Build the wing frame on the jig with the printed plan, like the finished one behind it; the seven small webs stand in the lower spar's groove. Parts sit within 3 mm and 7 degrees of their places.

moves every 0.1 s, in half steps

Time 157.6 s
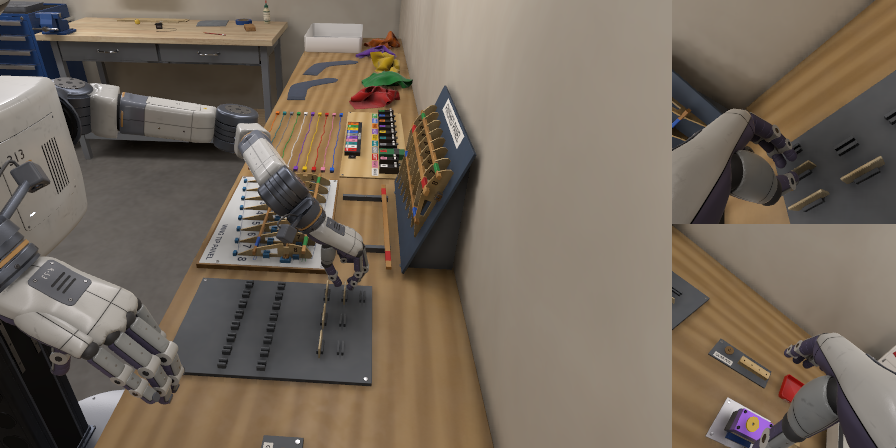C532 R445596333500600500600500493096t515488623i521606624m504606625r487607622l472604602e355582297 L505651435505600500400505507010t514466624i524441625m506441625r490460566l479461560e442603513

L500518500500498500500
L500522500
L500518500
L500512500
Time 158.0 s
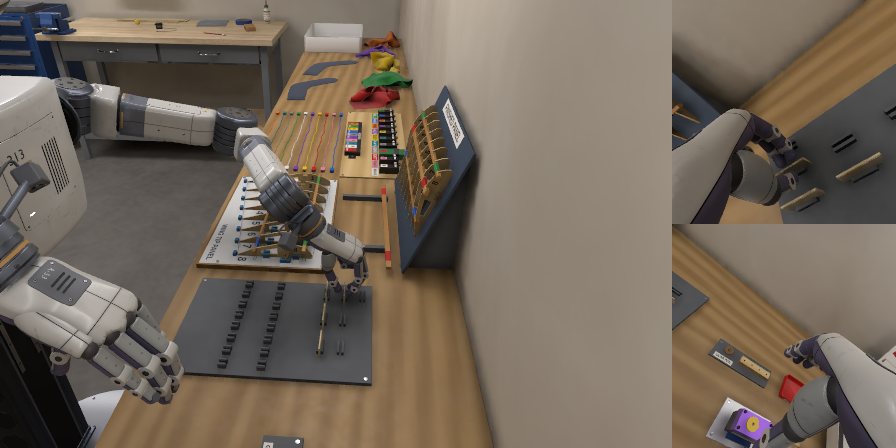C532 R445596333500600500600500493096t515488623i521606624m504606625r487607622l472604602e355582297 L505655435505600500400505506010t514466624i524441625m506441625r490460566l479461560e442605513

L500506500
hold
hold
Lt501495500i500505500m500505500
hold
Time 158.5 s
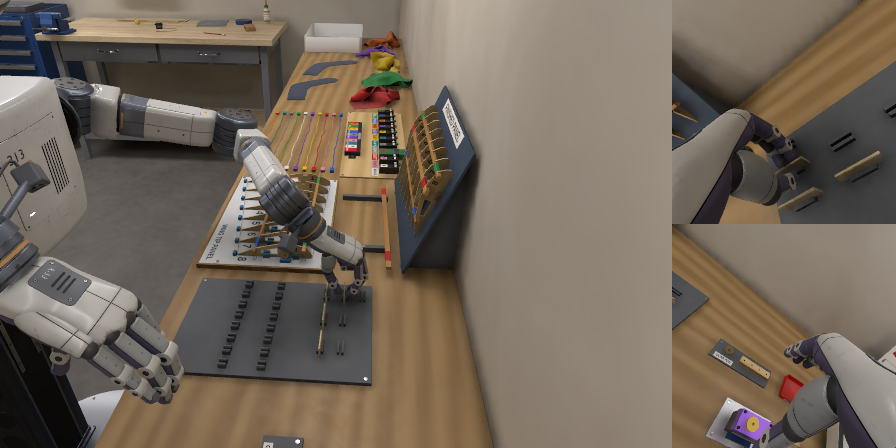C532 R445596333500600500600500493096t515488623i521606624m504606625r487607622l472604602e355582297 L505656435505600500400505506009t514465624i524441625m506441625r490460566l479461560e442605513

Lt500495500i500505500m500505500
Lt500495500i500505500m500505500
Lt500497499i499501499m500501499
Lt501492497i499503498m499503498r500500498l500500498
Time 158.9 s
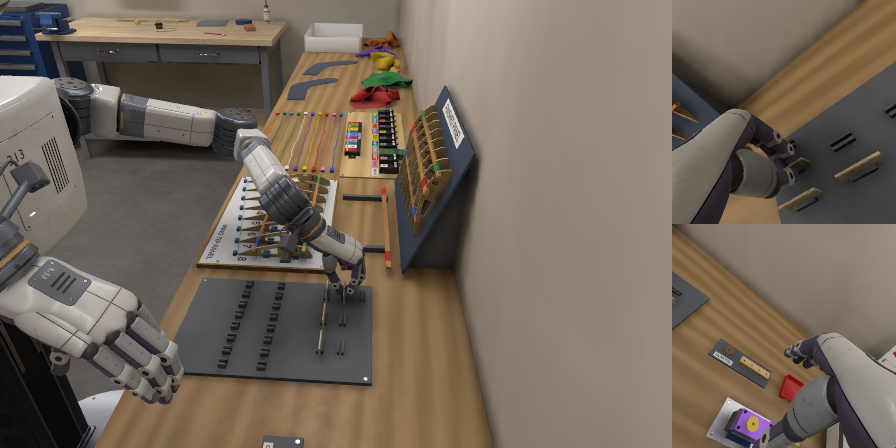C532 R445596333500600500600500493096t515488623i521606624m504606625r487607622l472604602e355582297 L505656435505600500400505506000t515461625i524446626m507446626r490460566l479461560e442605513

Lt502486494i498505497m499505496r500500497l501500497
Li498506498m499506497r500500497
Li498507498m500507497r500500497l501499497
Lr500500497
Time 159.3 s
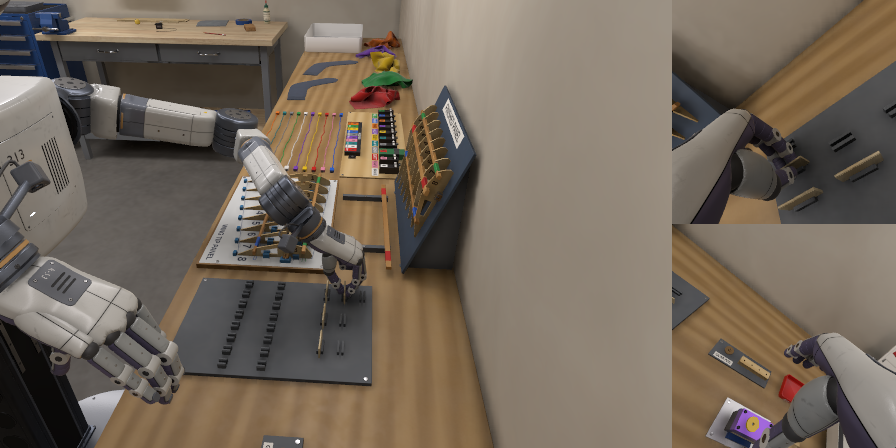C532 R445596333500600500600500493096t515488623i521606624m504606625r487607622l472604602e355582297 L505656435505600500400505506000t515459624i523446625m506446625r490460563l479461556e442605513

Lr500500497l500500498
L500498500m499506497r500500497l500500498
L500496500
L500488500r500499497l500499498
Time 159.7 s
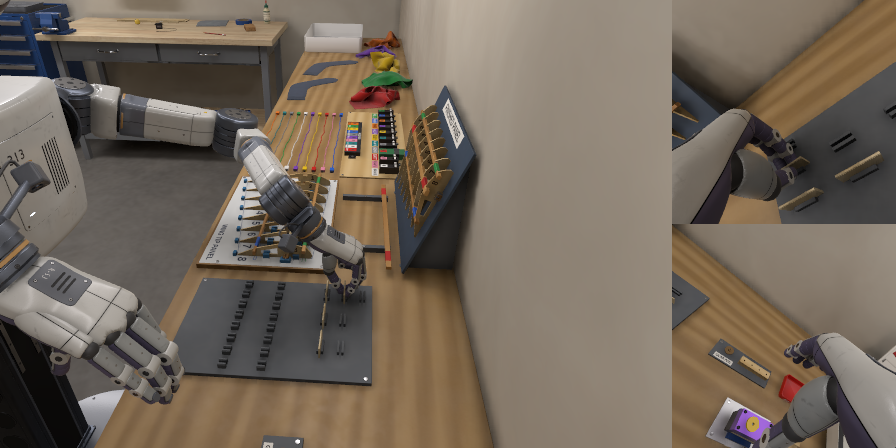C532 R445596333500600500600500493096t515488623i521606624m504606625r487607622l472604602e355582297 L505655435505600500400505506000t515460624i523446625m506446625r490460559l479460553e442605513

L500480500
L500460500
L499442502t501487495r500499499l500499499
L496444514498502499500e502468519
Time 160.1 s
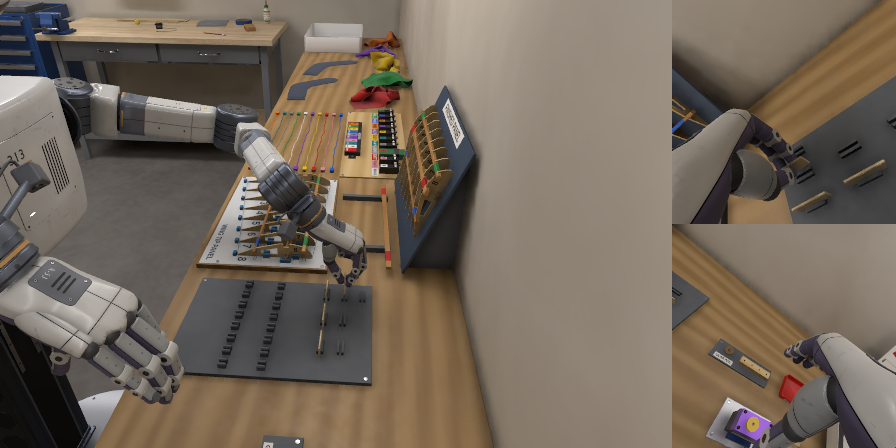C532 R445596333500600500600500493096t515488623i521606624m504606625r487607622l472604602e355582297 L505648435505600500400505506000t515460624i523446625m506447625r490459557l478459552e443602513

L490456531500504500500
L482478558500506500500r499499499
L475490579500508500500
L469500596499510502500
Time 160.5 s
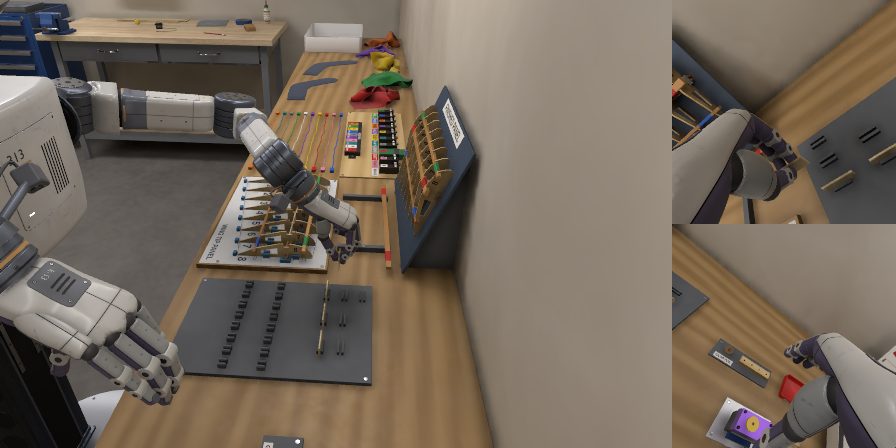C532 R445596333500600500600500493096t515488623i521606624m504606625r487607622l472604602e355582297 L501642446506600499401506510000t515460624i523446625m506447625r490458556l478459551e439598526

L469500602499512502500
L466500608500514500500e442488603
L465500605500514500500
L467500606500514500500
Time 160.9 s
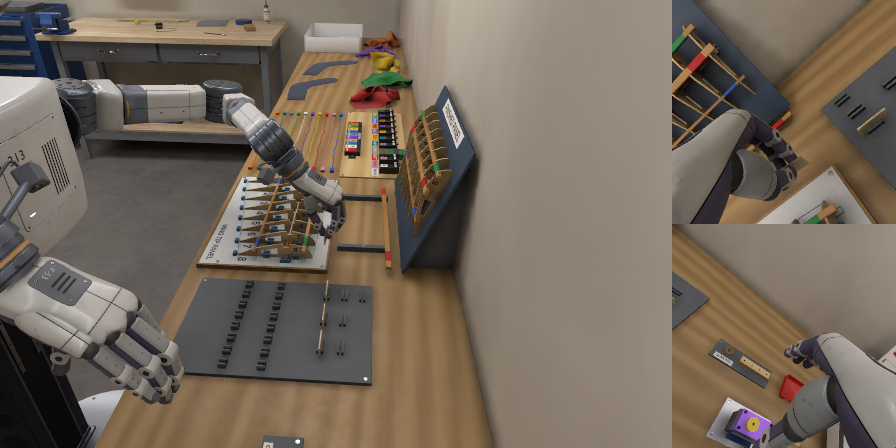C532 R445596333500600500600500493096t515488623i521606624m504606625r487607622l472604602e355583297 L494641468506600499402506520000t515460624i523446625m506447625r490458556l478458551e427597547

L467500606499514502500
L466500608499514502500
L467498606500512500500
L467500606502512501500
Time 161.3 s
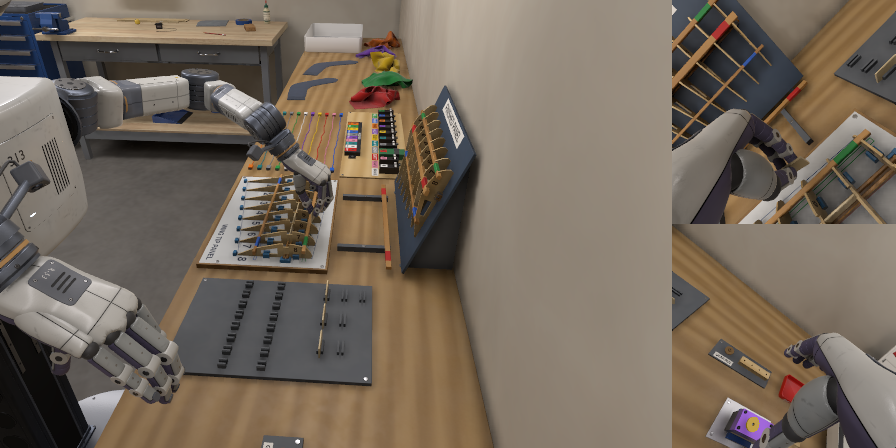C532 R445596333500600500600500493096t515488623i521606624m504606625r487607622l472604602e355583297 L487641491506600498405506529000t515460624i523446625m506447625r490458556l478458551e409595564

L467500606502514501500e412472554
L467500606500512500500
L470500600500512500500
L474504587499508502500
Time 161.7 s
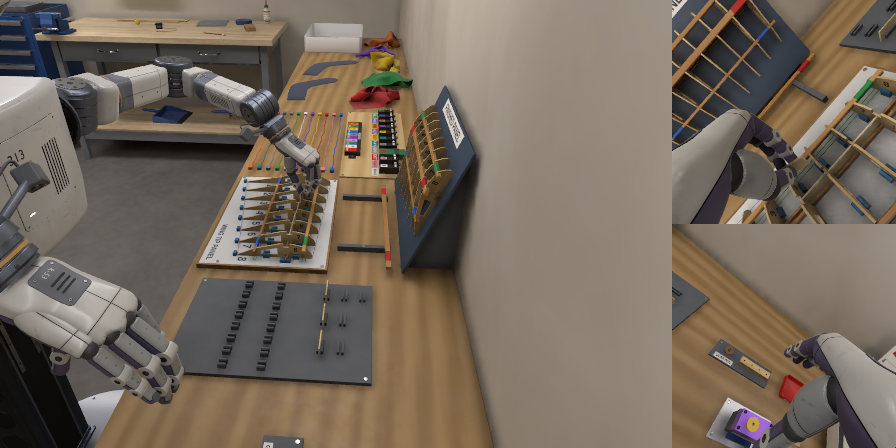C532 R445596333500600500600500493096t515488623i521606624m504606625r487607622l472604602e355582297 L480641513505600498408506538000t515460624i523446625m506447625r490458556l478458551e390589574

L479506570499504502500
L487514543
L494518519
Lt501488496
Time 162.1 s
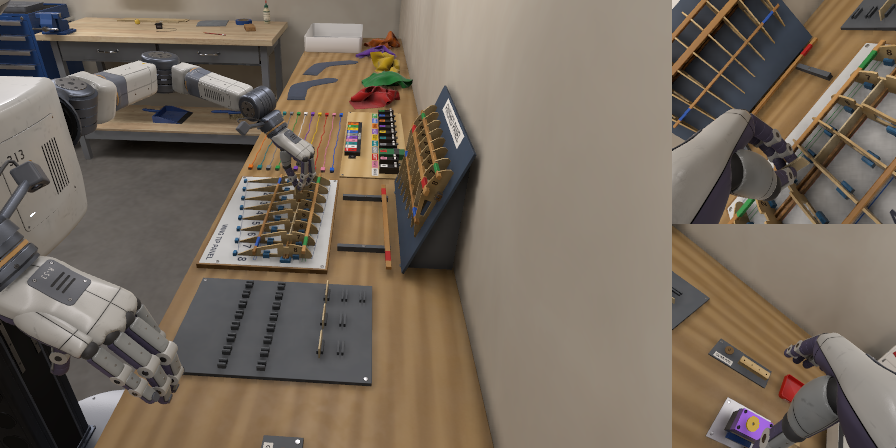C532 R445596333500600500600500493096t515488623i521606624m504606625r487607622l472604602e355582297 L477644523505600497408505540000t515460624i523446625m506447625r490458556l478458551e382588577

hold
L500500500
hold
L500502500500502500500
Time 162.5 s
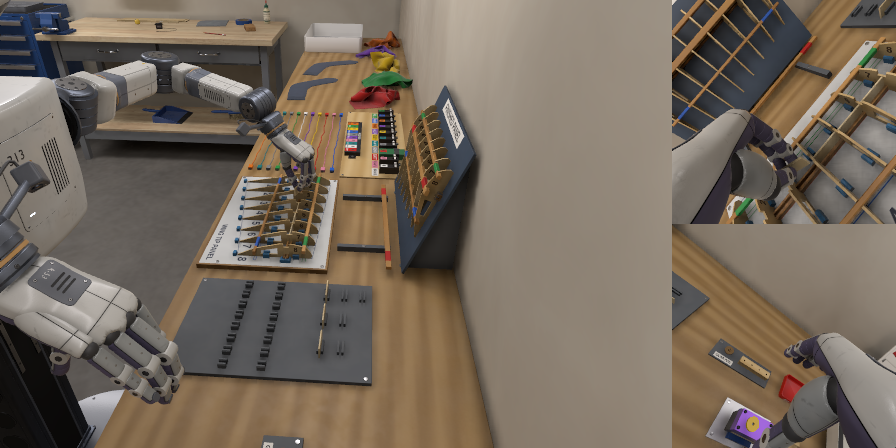C532 R445596333500600500600500493096t515488623i521606624m504606625r487607622l472604602e355582297 L477644523505600497408505540000t515460624i523447625m506447625r490458556l478458551e382588577

L501504498498504499500
L501506498
L502508501498502499500
L500510500
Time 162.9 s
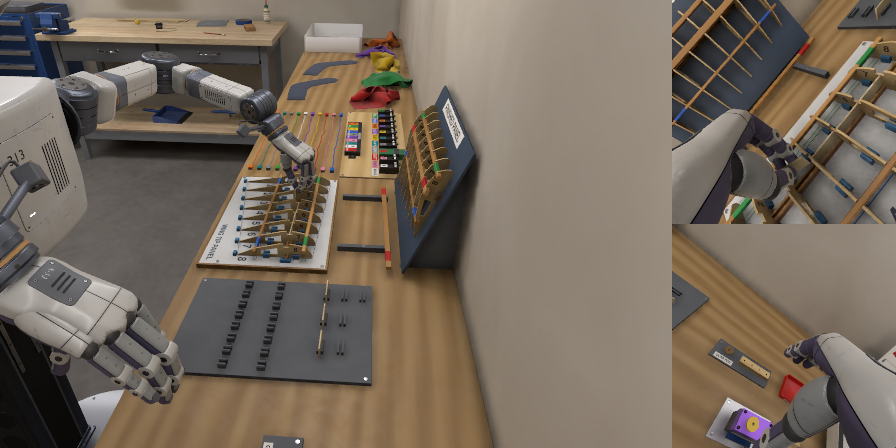C532 R445596333500600500600500493096t515488623i521606624m504606625r487607622l472604602e355582297 L477646523505600496409506542000t515460624i523447625m506447625r490458556l478458551e382588577

L500512500
L500512500
L500510500
L500510500
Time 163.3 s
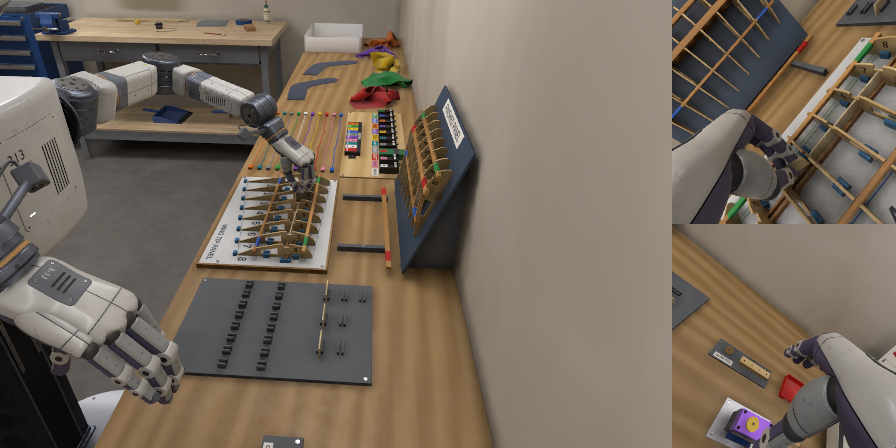C532 R445596333500600500600500493096t515488623i521606624m504606625r487607622l472604602e355582297 L477648523505600496409506542000t515460624i523447625m506447625r490458556l478458551e382589577

L500510500500492500500
L500512500500484500500
L499512497500476500500
L498510499500470500500
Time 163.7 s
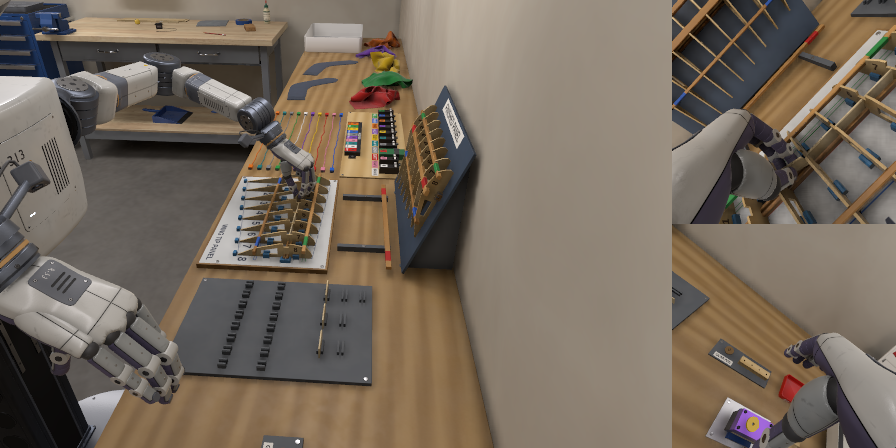C532 R445596333500600500600500493096t515488623i521606624m504606625r487607622l472604602e355582297 L477650523505600497405506529000t515460624i523447625m506447625r490458556l478458551e383589577

L500510500502466501500
L500510500502466501500
L501510498500476500500
L500510500500486500500
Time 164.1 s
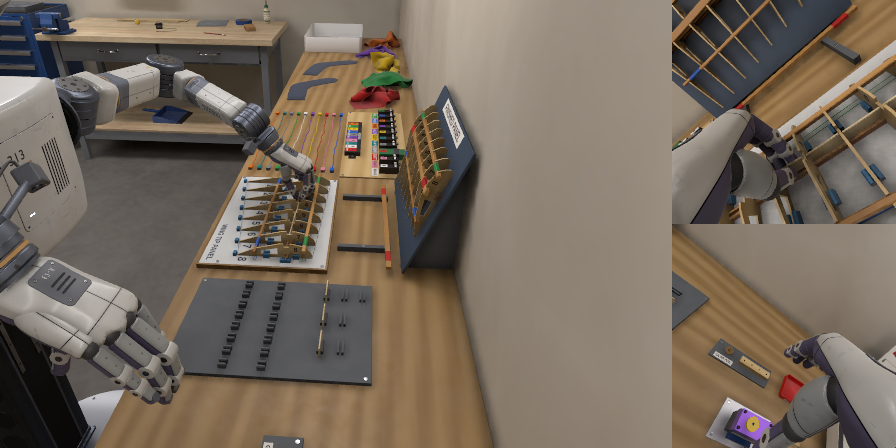C532 R445596333500600500600500493096t515488623i521606624m504606625r487607622l472604602e355582297 L477652523506600498401506510000t515460624i523447625m506447625r490458556l478458551e384590576

L500510500
L500512500
L500508500
hold
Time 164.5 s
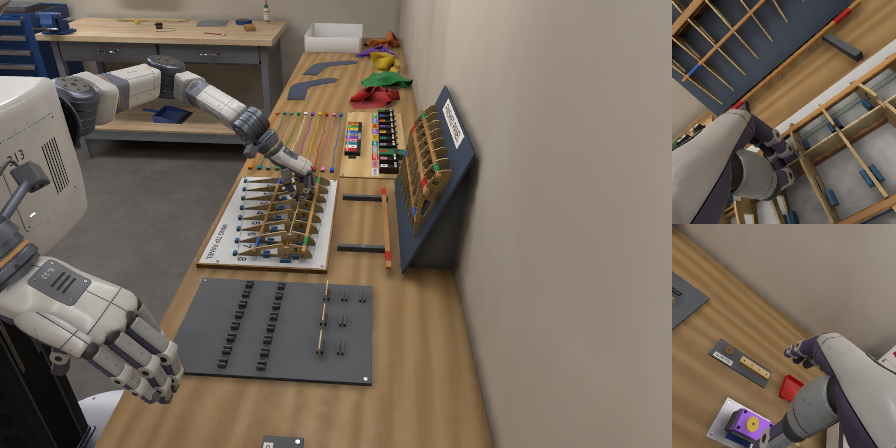C532 R445596333500600500600500493096t515488623i521606624m504606625r487607622l472604602e355582297 L477654523506600498401506508000t515460624i523447625m506447625r490458556l478458551e385591576

hold
hold
Lt500490497i499505498m500505498
Lt500496499i500502499m500502499
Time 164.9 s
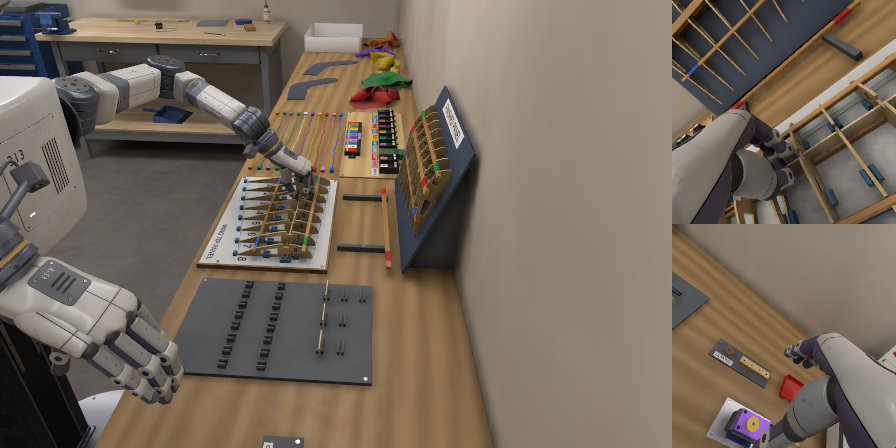C532 R445596333500600500600500493096t515488623i521606624m504606625r487607622l472604602e355582297 L477654523506600498401506508000t514460624i523446625m506447625r490458556l478458551e385591576

Lt500501500i500499500m500499500
Lt500503500i500497500m500497500
Lt500504500i500495500m500495500
Lt500504500
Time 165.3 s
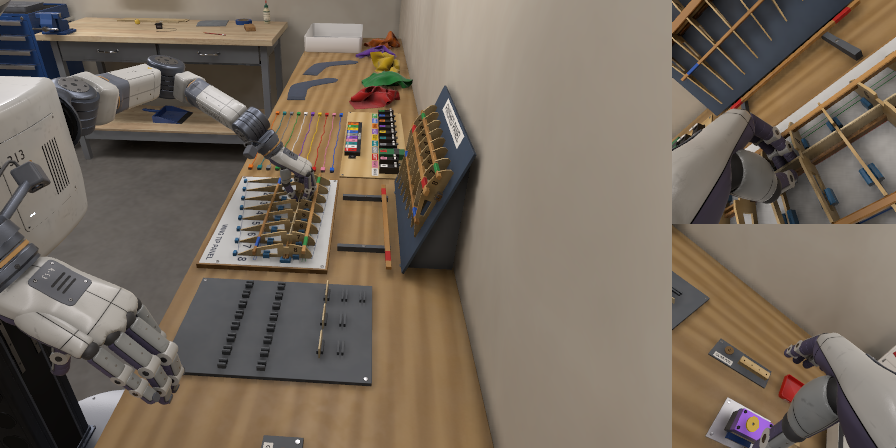C532 R445596333500600500600500493096t515488623i521606624m504606625r487607622l472604602e355582297 L477654523506600498401506508006t514464624i523442625m506443625r490458556l478458551e385591576

Li500496500m500497500r500502502l500501502
Li500498500m500498500r500501504l500501503
Lt501501500
L500494500r500501506l501502504
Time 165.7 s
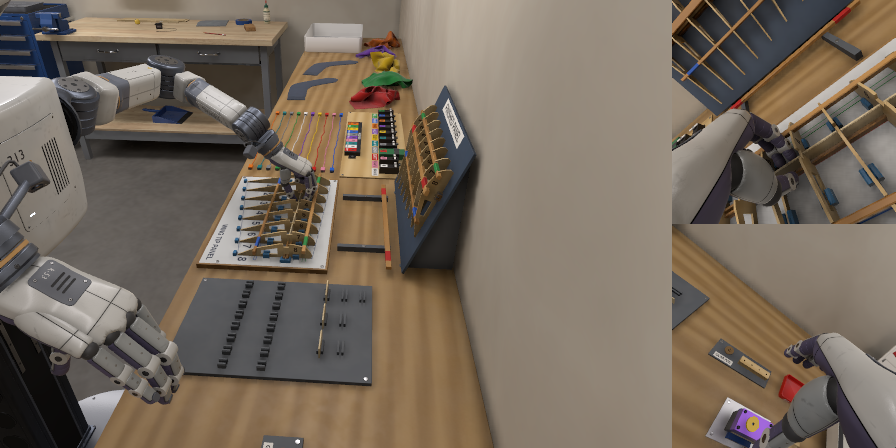C532 R445596333500600500600500493096t515488623i521606624m504606625r487607622l472604602e355582297 L477654523506600498401506508011t515466624i523440625m506440625r490459560l478460554e385591576

L500486500
L499472497r500501505l501501503
L500460491r500500502
L499460478r500500502l501500502
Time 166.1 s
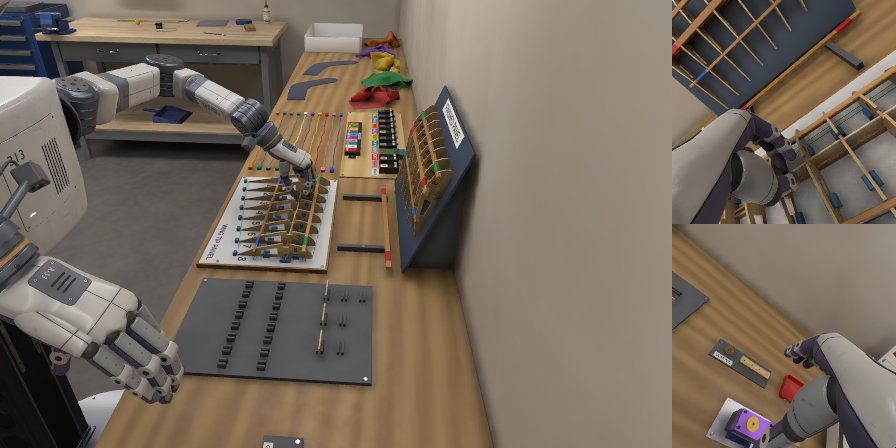C532 R445596333500600500600500493096t515488623i521606624m504606625r487607622l472604602e355582297 L476649522506600498401506508011t515466624i523440625m506440625r490460565l479461558e384590576

L499470464502498501500l500500502
L497486454
L498498451502498501500e534504489
L500506462
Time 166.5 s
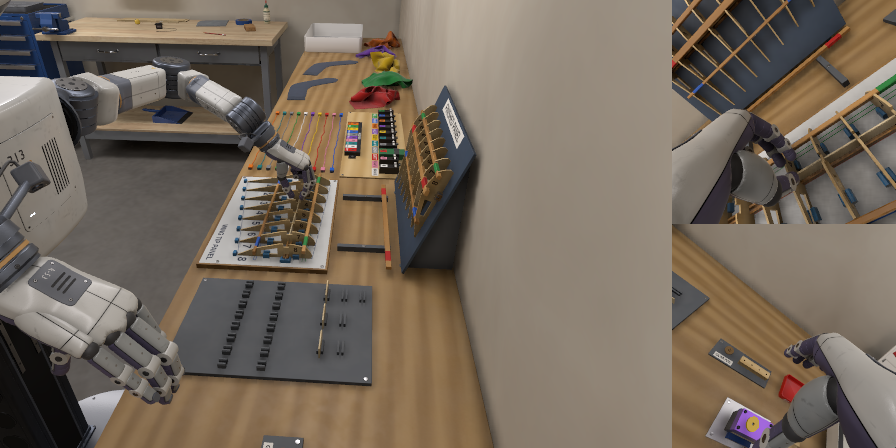C532 R445596333500600500600500493096t515488623i521606624m504606625r487607622l472604602e355582297 L476645512505600500400505507011t515466624i523440625m506440625r490460566l478461560e390591574

L499510478
hold
L499504497
hold
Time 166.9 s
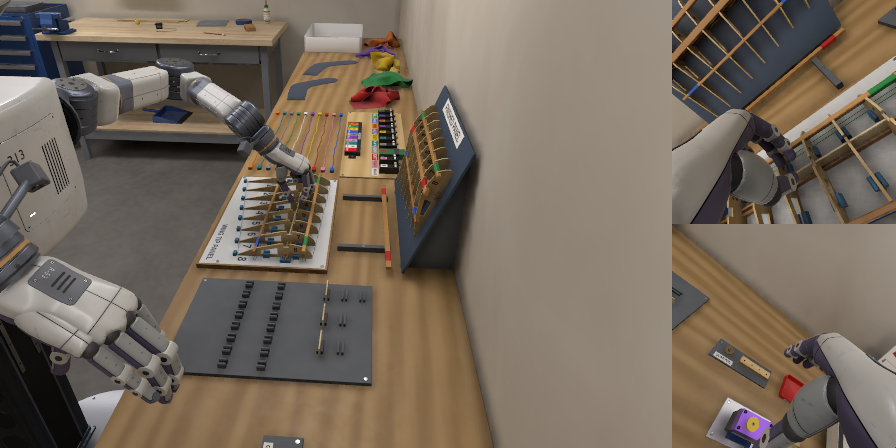C532 R445596333500600500600500493096t515488623i521606624m504606625r487607622l472604602e355582297 L476646511505600500400505507011t515466624i523440625m506440625r490460566l478461560e392591574

hold
hold
L500508500
L500516500
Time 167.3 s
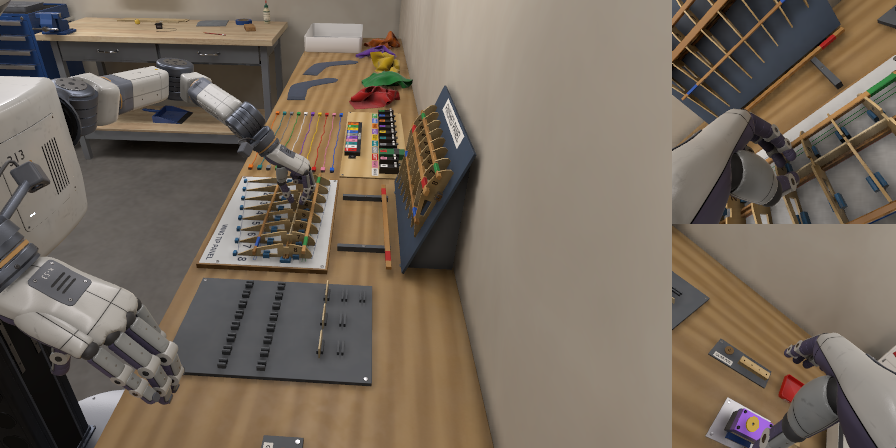C532 R445596333500600500600500493096t515488623i521606624m504606625r487607622l472604602e355582297 L476648511505600500400505507011t515466624i523440625m506440625r490460566l478461560e392592573

L500526500
L500532500
L499528502
L499520502
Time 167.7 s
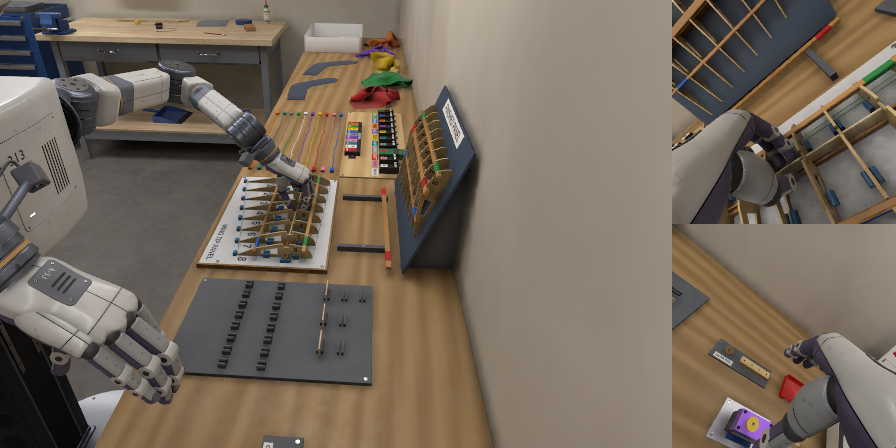C532 R445596333500600500600500493096t515488623i521606624m504606625r487607622l472604602e355582297 L476653511505600500400505507011t515466624i523440625m506440625r490460566l478461560e392593573

hold
hold
hold
Lt500495500i500504500m500504500
hold
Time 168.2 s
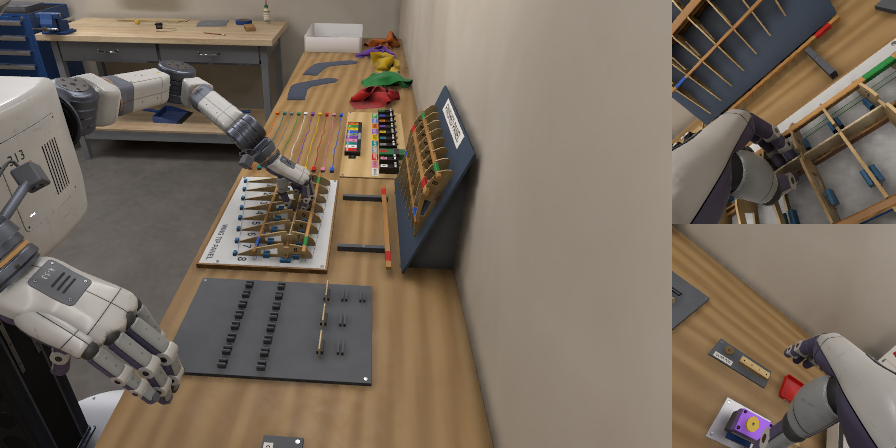C532 R445596333500600500600500493096t515488623i521606624m504606625r487607622l472604602e355582297 L476654511505600500400505507007t515464624i523442625m506442625r490460566l478461560e392593573

Li500505500m500504500
Lt500496500i500505500m500504500
Lt500496500i500505500m500504500
Lt500501500m500505500
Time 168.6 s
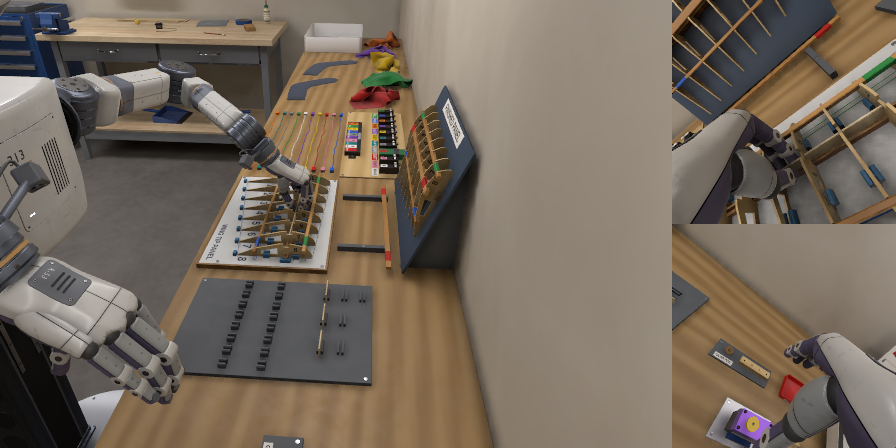C532 R445596333500600500600500493096t515488623i521606624m504606625r487607622l472604602e355582297 L476654511505600500400505507000t515461625i524446626m506446625r490460566l478461560e392593573

L500502500t500497498i500502499m500501499
Lt501491497i499503498m500501498r500499498l501499498
Lt501488496m500501498r500500497
Lt501490497i499503499r500500497l501499497
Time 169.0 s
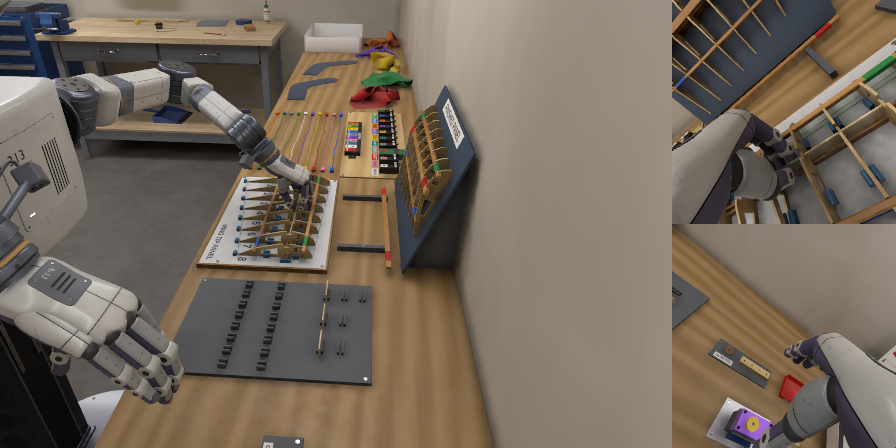C532 R445596333500600500600500493096t515488623i521606624m504606625r487607622l472604602e355582297 L476654511505600500400505507000t515460624i524446625m506446625r490460565l479460558e392593573

Lt501492498i499505499m500504499r500500497
Lr500500497l500500498
Li499505498r500500497l500500498
hold
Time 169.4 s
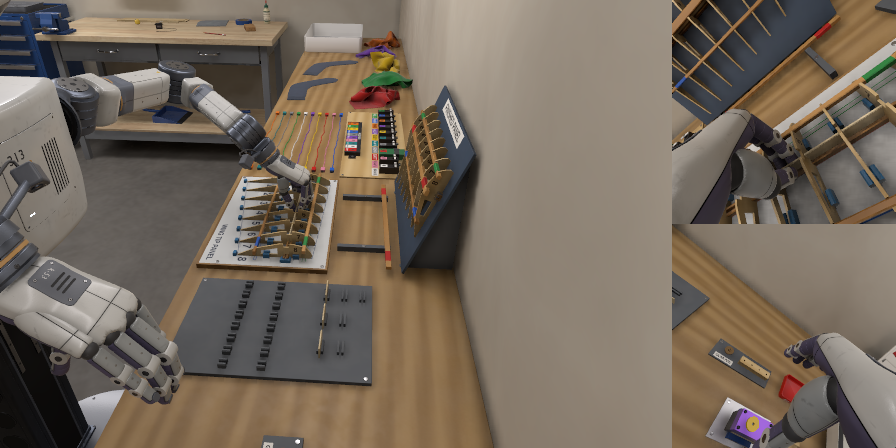C532 R445596333500600500600500493096t515488623i521606624m504606625r487607622l472604602e355582297 L476654511505600500400505507000t515460624i524446626m507446625r490460561l479460555e392593573

Lt501492497m499503498r500499497l500499498
hold
Lr500499497l500499498
hold
